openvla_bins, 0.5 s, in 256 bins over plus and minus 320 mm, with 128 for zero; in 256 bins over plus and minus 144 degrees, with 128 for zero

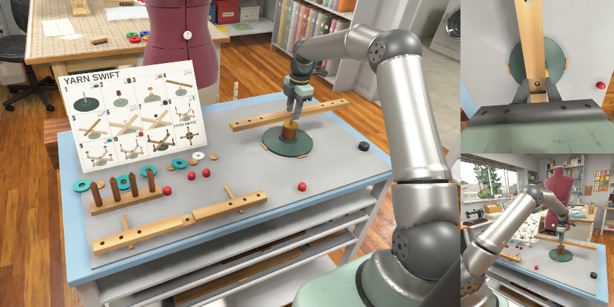R 221 -143 1130, -5 78 62, 41 58 -70, 34. Base. Camera 714, 5 -78 -62

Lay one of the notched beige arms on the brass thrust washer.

128 136 134 128 128 128 2 128 128 128
